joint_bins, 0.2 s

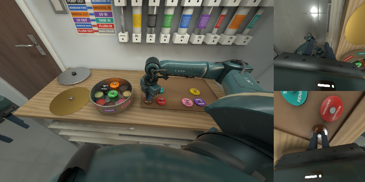R joints 75 61 -80 119 -98 91 -40, 391 -253 847, 0 -1 -100, -99 -12 0, 14. L joints 130 60 -125 120 -73 82 -83, 383 265 949, -1 0 -100, 71 -70 0, 36. Torso joints 319. Base. Head -26 44. Camera 103 -36 1251, 64 -31 -70, -44 -90 0

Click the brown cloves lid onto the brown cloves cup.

133 128 132 129 134 134 133 18 128 128 128 128 128 128 128 83 128 128 128 128 128 128
